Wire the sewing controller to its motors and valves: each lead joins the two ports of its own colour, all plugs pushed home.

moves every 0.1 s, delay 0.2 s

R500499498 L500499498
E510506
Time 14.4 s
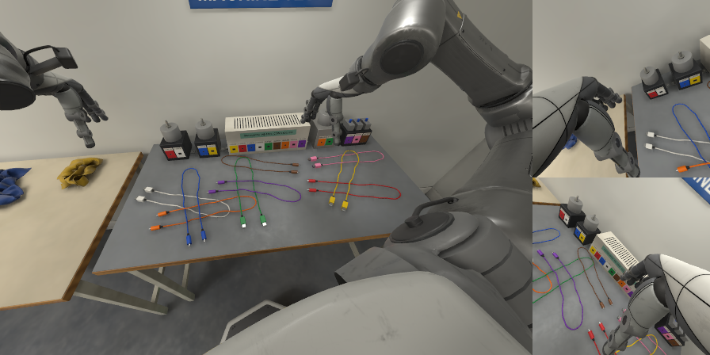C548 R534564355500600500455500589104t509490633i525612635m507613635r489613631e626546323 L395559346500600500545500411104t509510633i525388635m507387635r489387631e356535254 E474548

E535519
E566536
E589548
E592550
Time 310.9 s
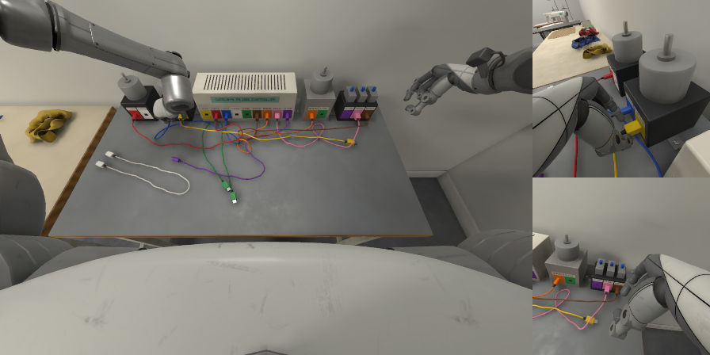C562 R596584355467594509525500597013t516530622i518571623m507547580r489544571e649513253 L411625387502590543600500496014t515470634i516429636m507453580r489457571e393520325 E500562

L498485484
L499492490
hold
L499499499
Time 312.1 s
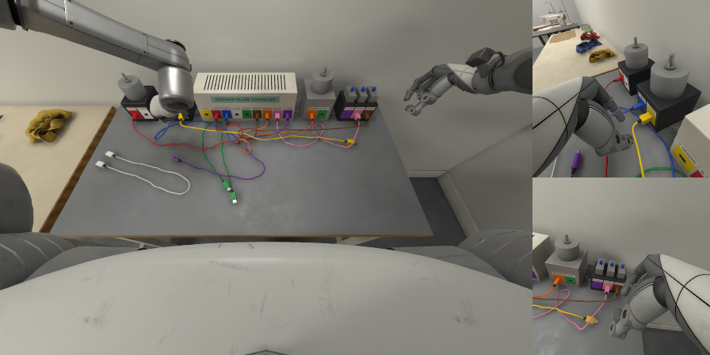C562 R596584356467594509525500597013t516530622i518571623m507547580r489544571e649513254 L422613375505591542599500488014t515470634i516429636m507453580r489457571e391510321 E500562

L553489497500529499500e517489504
L552491499500529499500
L552492500500530499500
L552493501500530500500
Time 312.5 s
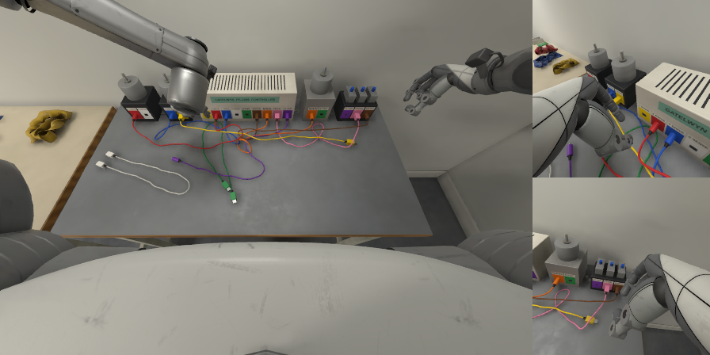C562 R596585356467594509525500597013t516530622i518571623m507547580r489544571e648513254 L446607373521591537587500451014t515470634i516429636m507453580r489457571e399504323 E500562

L552494502500530500500
L552495503500530499500e516495505
L550497503500529499500
L548499503500527499500
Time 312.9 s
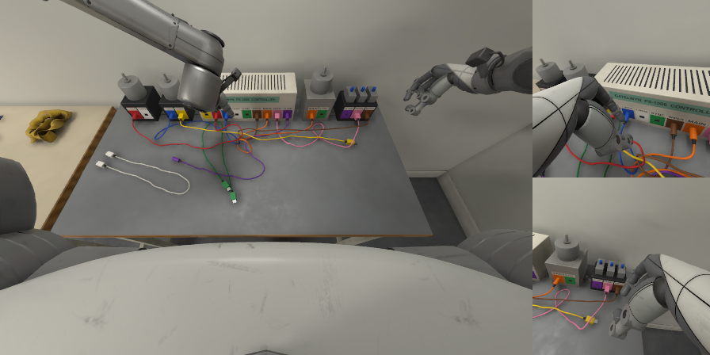C562 R596584356467594509525500597013t516530622i518571623m507547580r489544571e648513254 L469605373534591525558501419014t515470634i516429636m507453580r489457571e405502325 E500562

L543501504500523499500
L538503503500519499500
L531504501500512499500e520505508
L524504500500505499500e520505508
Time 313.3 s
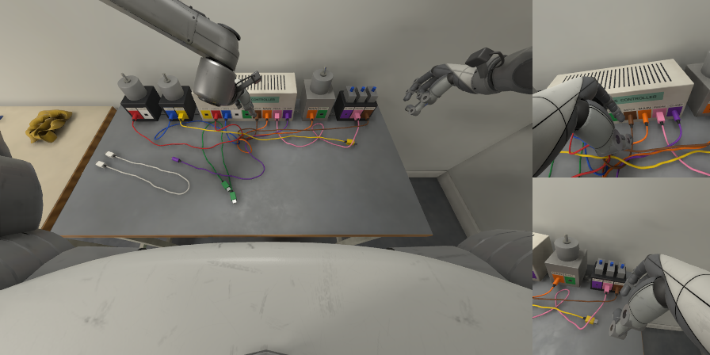C562 R596585356467594509525500597013t516530622i518571623m507547580r489544571e648513254 L488605374540591511526500403014t515470634i516429636m507453580r489457571e412501327 E500562

L514502500e512505506
Le504504503
L498500499501500499500
L498500499
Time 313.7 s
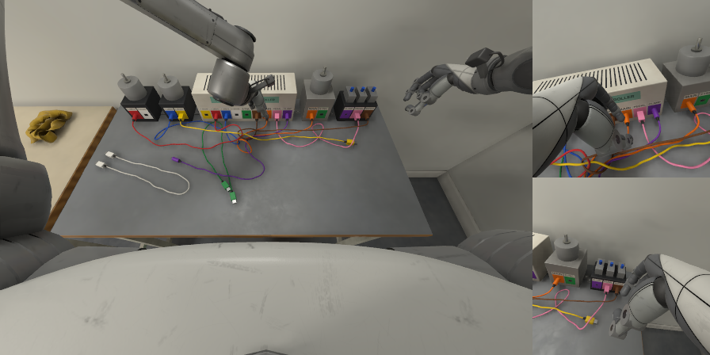C562 R596585356467594509525500597013t516530622i518571623m507547580r489544571e648513254 L497607374541591507518500402014t515470634i516429636m507453580r489457571e419503330 E500562

hold
hold
L499499499 B498497492
B495492477
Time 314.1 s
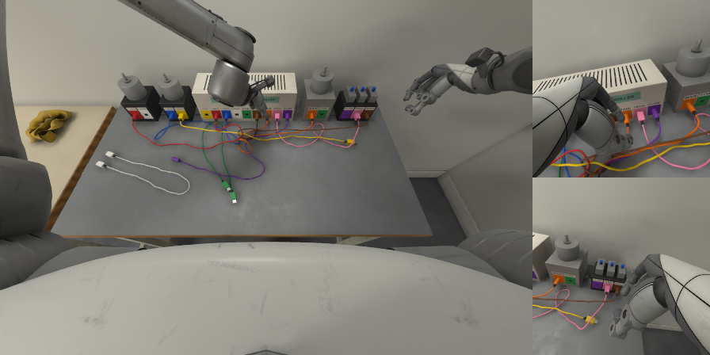C562 R596584356467594509525500597013t516530622i518571623m507547580r489544571e648513254 L497607374542591508518500402014t515470634i516429636m507453580r489457571e419503330 E500562

B491486459
B488482445
B485478435
B484477432
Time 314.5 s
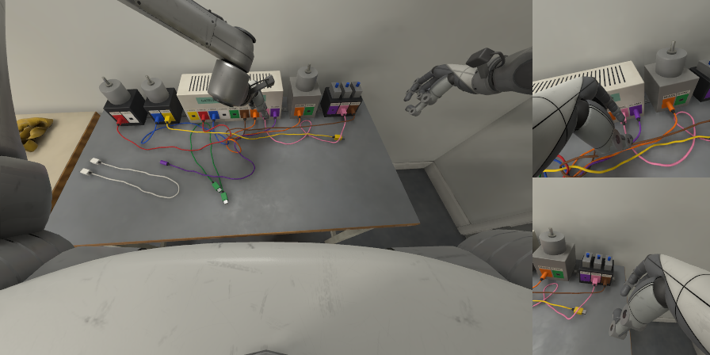C562 R596584355467594509525500597013t516530622i518571623m507547580r489544571e648513256 L498607374542590508518500402014t515470634i516429636m507453580r489457571e417503329 E500562

B485477434
B487481441
B490485453
B493490469
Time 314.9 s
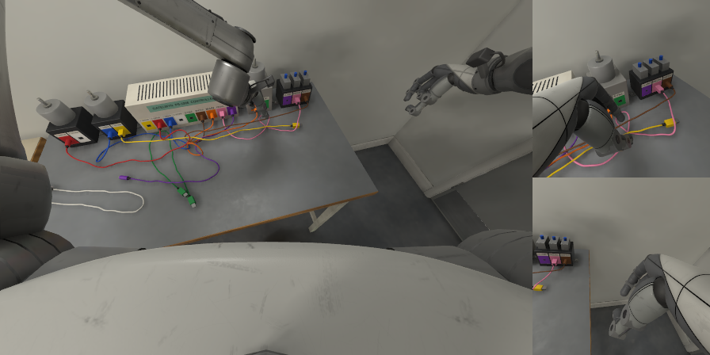C562 R596585355467594509525500597013t516530622i518571623m507547580r489544571e646513258 L497607374541591508518500402014t515470634i516429636m507453580r489457571e415503329 E500562

hold
hold
hold
hold
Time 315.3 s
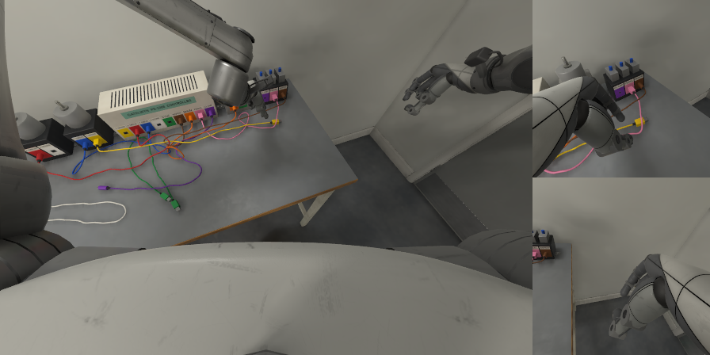C562 R595584356467594509525499597013t516530622i518571623m507547580r489544571e647513255 L496607375541591508518500402014t515470634i516429636m507453580r489457571e418503331 E500562

hold
L501500499
L499507509
L498515519
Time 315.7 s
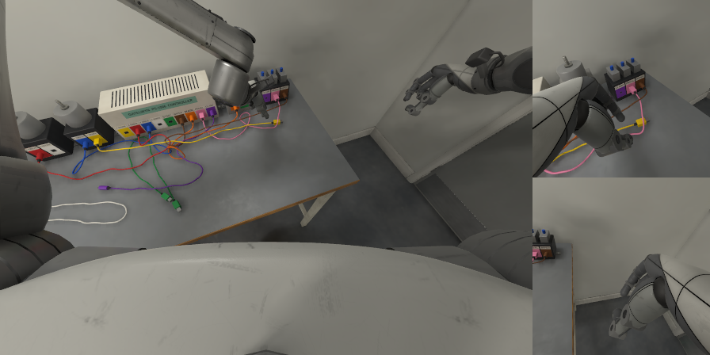C562 R596585355467594509525500597013t516530622i518571623m507547580r489544571e648513254 L497607374542591508518500402014t515470634i516429636m507453580r489457571e419503330 E500562

L498521526
R498499500 L499523527
L500522524
L500521518
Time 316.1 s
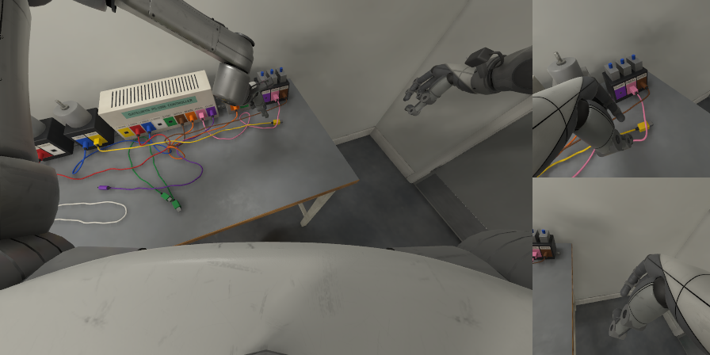C562 R596585356467594509525500597013t516530622i518571623m507547580r489544571e648513254 L497614383541591508518500402014t515470634i516429636m507453580r489457571e421508333 E500562

L499518513501500500500e511518507
L499515509
L499508505
L499503501500500500500
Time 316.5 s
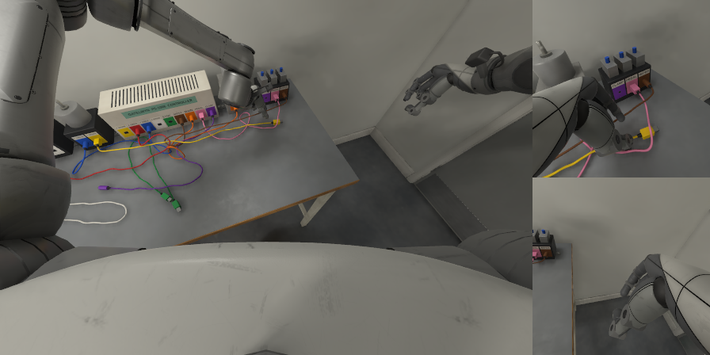C562 R596584356467594509525500597013t516530622i518571623m507547580r489544571e648513254 L497623391541591508518500402014t515470634i516429636m507453580r489457571e424516336 E500562

hold
hold
hold
hold
L508508499i500502499
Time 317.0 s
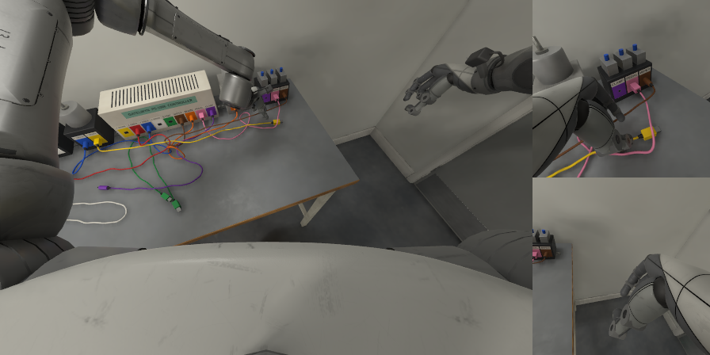C562 R596584356467594509525500597013t516530622i518571623m507547580r489544571e648513254 L497624392541591508518500402014t515470634i516429636m507453580r489457571e425518337 E500562

L516518500t500495499i501507498m499500499r500500499
L517523501t500500501i500501500m499500500r500499500
L511523501t500497500i500503500
L506519500t501488497i502510497m500500497r500500498
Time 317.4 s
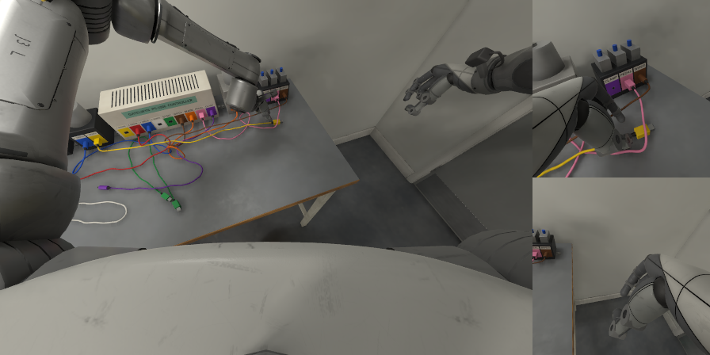C562 R596584356467594509525500597013t516530622i518571623m507547580r489544571e648513254 L502629392541591507518500402010t515468634i517433634m507453580r489457571e428522338 E500562

L503514499t500501500i500498500m500500501r500501500
L505507499t499503501i499495501m500500501
L508503500i498491503
L510501501i499497501
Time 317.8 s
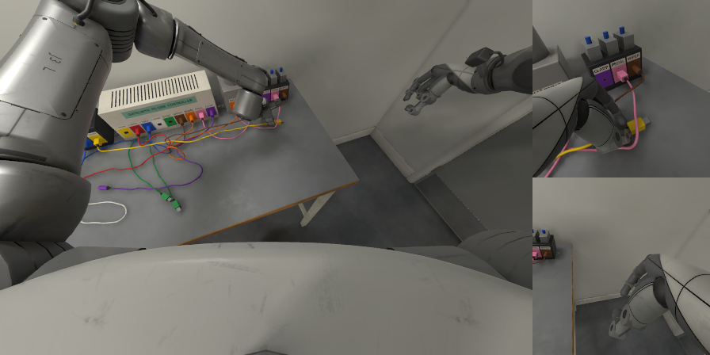C562 R596584356467594509525500597013t516530622i518571623m507547580r489544571e648513254 L505637392541591507518500402004t516464633i517435634m507453579r489457570e432530339 E500562

L509501500
L505503500t500501500
L501505500
L500506499
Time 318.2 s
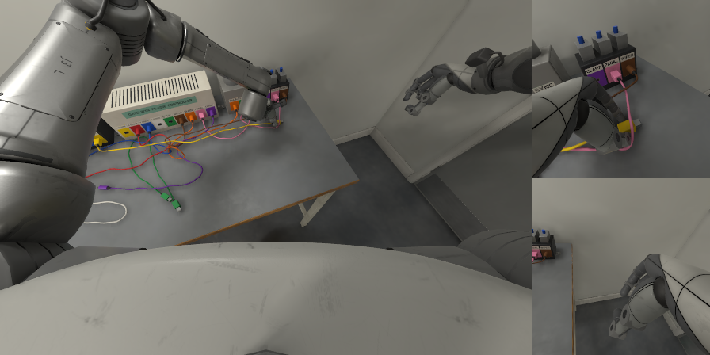C562 R596584356467594509525500597013t516530622i518571623m507547580r489544571e648513254 L508637393541591507518500402010t516468634i516430636m507453581r489457571e435531340 E500562

hold
hold
Lt500498500i500504500
Lt500497500i500505500
Li501506500
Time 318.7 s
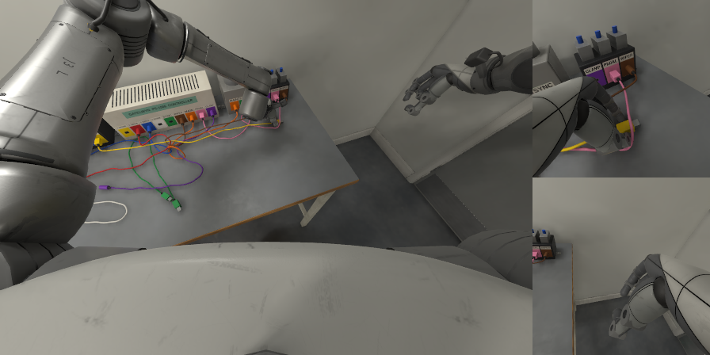C562 R596584356467594509525500597013t516530622i518571623m507547580r489544571e648513255 L509638394541591507518500402010t516468634i516431636m507453581r489457571e435532341 E500562

Lt501496500i501507499
Li501506500
Lt500496499i500506498m500500499
Lt501486496i502514495m500500497r500499498
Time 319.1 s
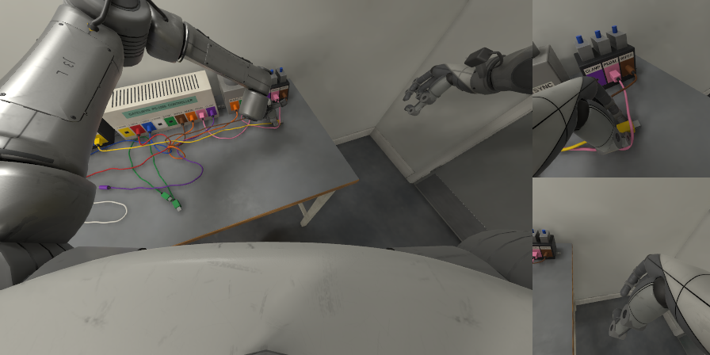C562 R596584356467594509525500597013t516530622i518571623m507547580r489544571e648513255 L509638394541591507518500402007t516467634i517436636m507453580r489457571e435532341 E500562

Lt502477493i504522491m500500496r500500497
Lt502475492i504523490r500500497
Lt503476492m500500497r500500497
Lt502476492m500500497r500500497
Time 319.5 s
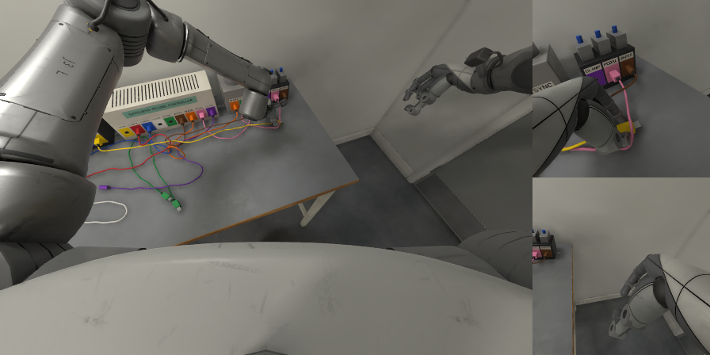C562 R596584356467594509525500597013t516530622i518571623m507547580r489544571e648513255 L509638394541591507517499402005t516467634i518439635m507452577r489457569e436532341 E500562

Lt502476492m500500497r500500497
Lt502476492m500500497r500499497
Lt503476492m500500497r500499497
L496504500t503476492m500500497r500499497
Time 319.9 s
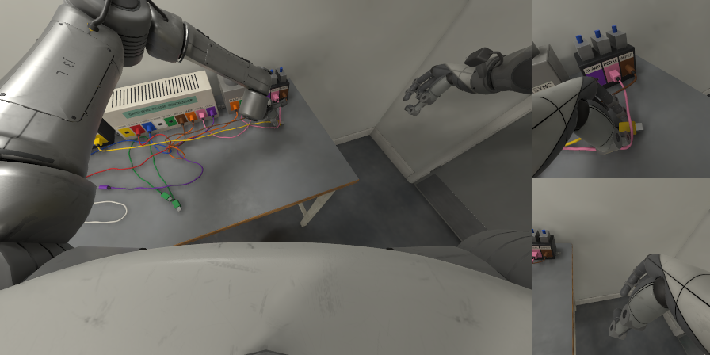C562 R596584356467594509525500597013t516530622i518571623m507547580r489544571e648513255 L509638394541591507518499402004t516467634i524440635m507453574r489457565e436532341 E500562

L490502499t503476492m500500497
L480498497t503476492m500500497r500499498e488496499
L471492495t502477492m500499497
L468483493t503477492r500498499
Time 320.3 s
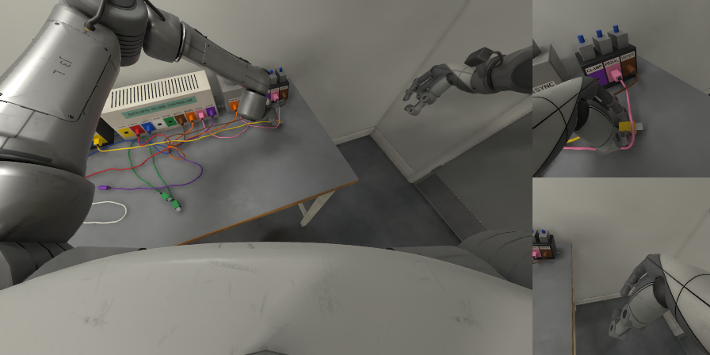C562 R595585356467594509525500597013t516530622i518571623m507547580r489544571e648513254 L506638393541591507518499402004t516466634i525439636m507452570r489456562e434532340 E500562

L468476493t501483495i495515494
L475472494t501486496i495513495
L485470496t501483495i497516494
L493475498t502481494i502519492e498477494
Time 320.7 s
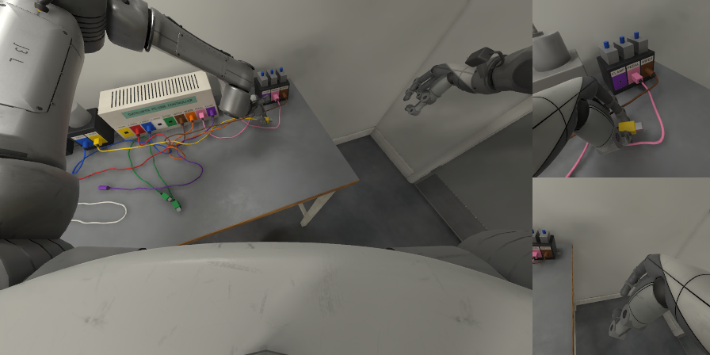C562 R596584356467594509525500597013t516530622i518571623m507547580r489544571e649513254 L494630391541591508518500402005t516466634i520438636m507451568r489454561e423525338 E500562

L497487499t502483495i503517494
Lt501489497i502511496r500500499
Lt501489497
Lt501489497
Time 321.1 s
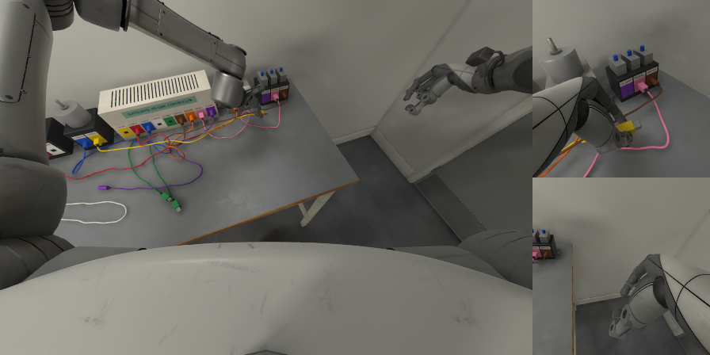C562 R596584356467594509525500597013t516530622i518571623m507547580r489544571e648513254 L492622390541591508518500402006t516467634i518438636m507452567r489453560e420516335 E500562

Lt501488497
L497498498500499500500
L486494494500490500500
L472490490500481500500
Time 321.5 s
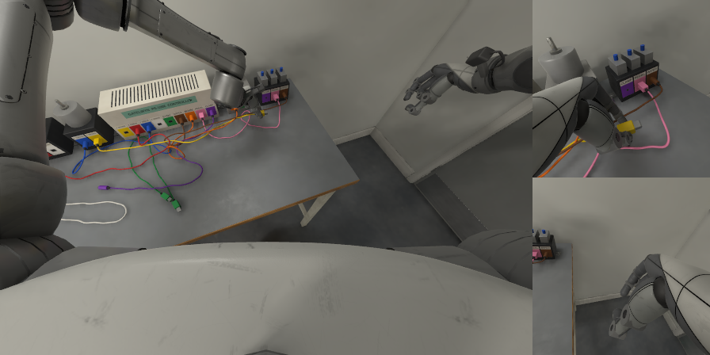C562 R596584356467594509525500597013t516530622i518571623m507547580r489544571e648513254 L492622390541591508518500402006t516467634i517438636m507452567r489453560e420516335 E500562

L462489486500474500500t501487497i502512496
L457490484500471500500t501485496i502514495r500500501e486495495
L454492483500469500500t502482495i503517494e488495495
L454493483500469500500t502480494i503519493e491498496
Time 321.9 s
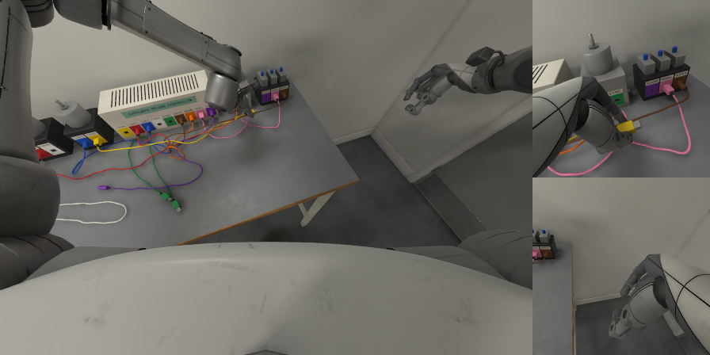C562 R596584356467594509525500597013t516530622i518571623m507547580r489544571e648513254 L480619386538591519545500411006t516467634i518438636m507452567r489453560e414514333 E500562

L453495482500469501500t502478493i503521492e490499496
L452495482500469501500t502477492i503523490e489500496
L452497482500469501500t502477492e490502497
L452497483500469500500t502477492e489503496
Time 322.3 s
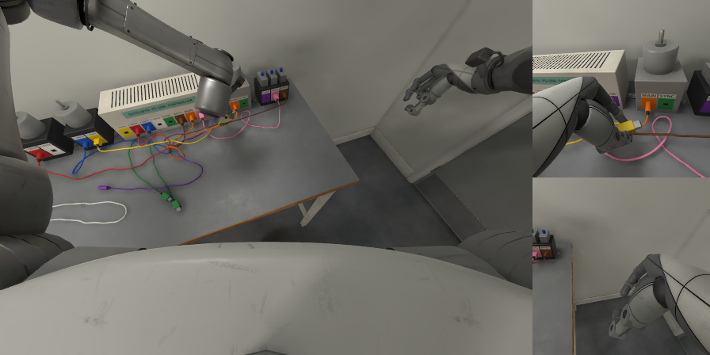C562 R596585356467594509525500597013t516530622i518571623m507547580r489544571e648513254 L460616380526590533578500438005t516466634i517438636m507452567r489453560e409512331 E500562

L451497483500469500500t502476492
L450498483500469501500t502476492
L450498483500470501500t502476492
L448499483500470501500t502476492
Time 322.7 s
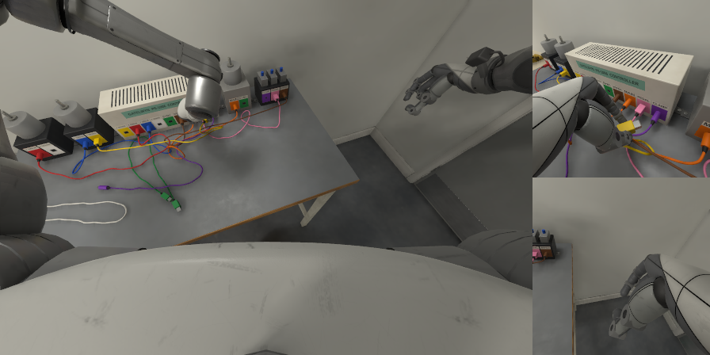C562 R596584356467594509525500597013t516530622i518571623m507547580r489544571e648513254 L440615373510590542597500477005t516466634i517438636m507452567r489453561e402513328 E500562

L447499482500471500500t502477492
L445500482500473500500t502477492
L443500483500477500500t502477492e472501482
L441501483499482500500t502477492
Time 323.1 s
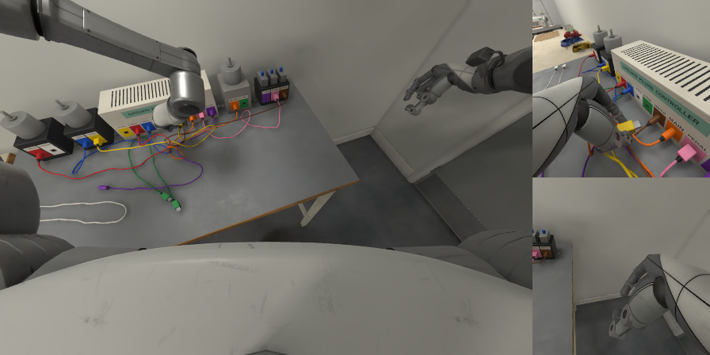C562 R596584356467594509525500597013t516530622i518571623m507547580r489544571e648513254 L418615366492590543598500518005t516466634i517438636m507452567r489453561e393515324 E500562

L440501483500490501500t502479493i504521491
L439503482500496501500t501486496i502514495r500500499
L439504484t501488497i500512496
L441506487t501489497i497511496e470501467
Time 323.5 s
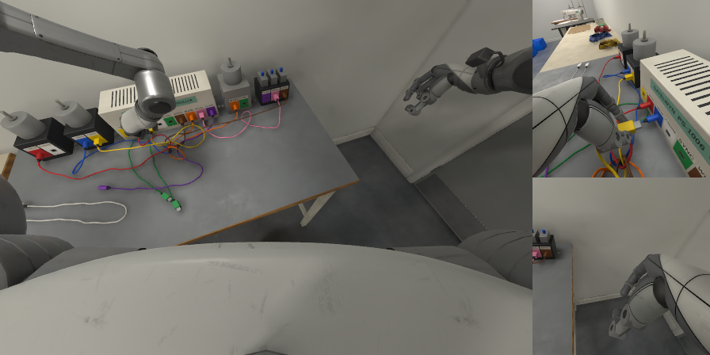C562 R596584356467594509525500597013t516530622i518571623m507547580r489544571e649513254 L394616359483590540592500539005t516466634i521438636m507452567r489453560e379515313 E500562

L447510492t501489497e479501475
L456515498t501486496i502514495
L473519506t502484495i503516494
L488521512t502482494i503518493
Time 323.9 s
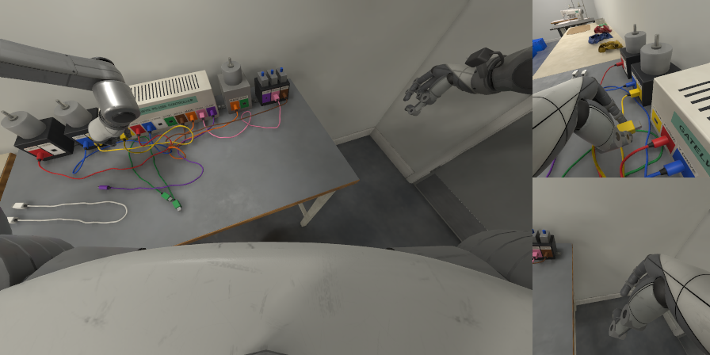C562 R596584356467594509525500597013t516530622i518571623m507547580r489544571e649513254 L371619355483590540592500539006t516467635i517437636m507452567r489453560e367515300 E500562

L498519512t502479493i504520492
L501514509t502477492i504522490
L501507504t502480494i503520492
Lt501487496i500513495
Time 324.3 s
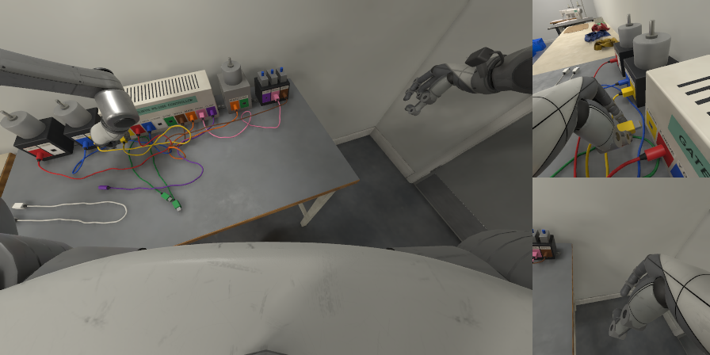C562 R596584356467594509525500597013t516530622i518571623m507547580r489544571e649513254 L365628359483590539592501539005t516466634i518438636m507452567r489453560e367520302 E500562

Lt501489497i501511496
Lt501489497
Lt501489497
Lt501489497
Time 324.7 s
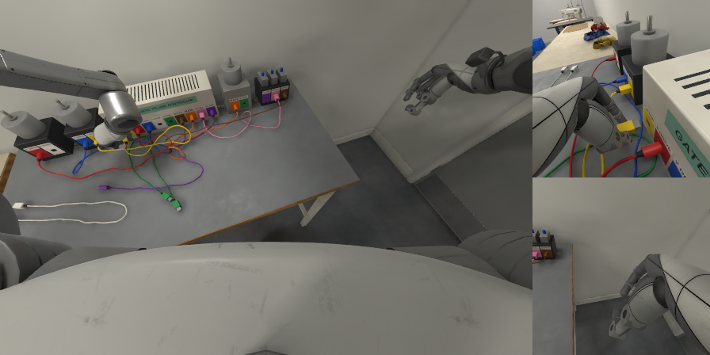C562 R596584356467594509525500597013t516530622i518571623m507547580r489544571e649513254 L366629360483590540592500539006t516466634i517437636m507452567r489453560e368521303 E500562

hold
L501499499
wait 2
Lt501489497
Lt501489497
L499501501501501500500t501489497
L497502504504501501500t501489497
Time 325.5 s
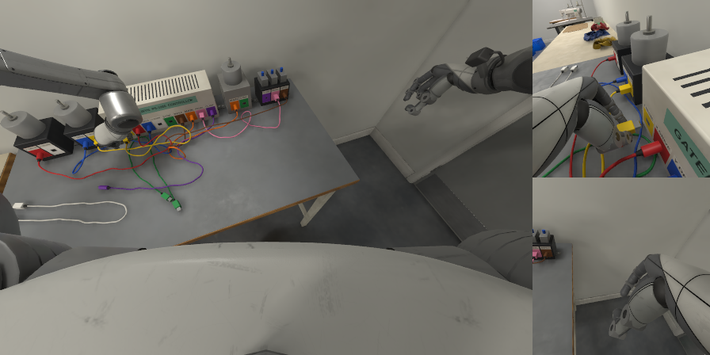C562 R596584356467594509525500597013t516530622i518571623m507547580r489544571e649513254 L366629360483590540592500539006t516466634i517437636m507452567r489453560e368521304 E500562

L497502505504501501500t501489497
L497500504503501501500t501489497
L498499503t501489497
L499498502t501489497
